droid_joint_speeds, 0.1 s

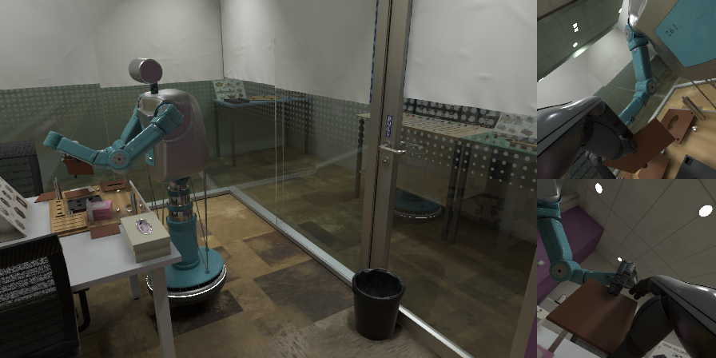R joints 34 11 -16 72 118 -71 -80, 507 -21 961, 2 91 -41, 15 41 90, 96, tips 15 -20 119, 21 113 120, 4 114 121. L joints 60 13 -32 76 97 -95 -64, 474 18 1000, -14 -39 -91, 35 84 -41, 0, tips 13 -38 124, 17 -51 126, 5 -53 124. Torso joints 298. Base. Camera 530 2005 1517, -45 -82 -34, -87 49 -2

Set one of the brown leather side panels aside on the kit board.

[-0.09, 0.36, 0.09, 0.52, -0.06, 0.11, 0.51, 0.00, 0.000, 0.000, 0.000, 0.000, 0.000, 0.000, 0.000, 0.000, 0.000, 0.04, 0.25, 0.03, -0.05, -0.09, -0.08, 0.01, 1.00, 0.000, 0.000, 0.000, 0.000, 0.000, 0.000, 0.000, 0.000, 0.000, 0.000, 0.000, 0.000, 0.00]
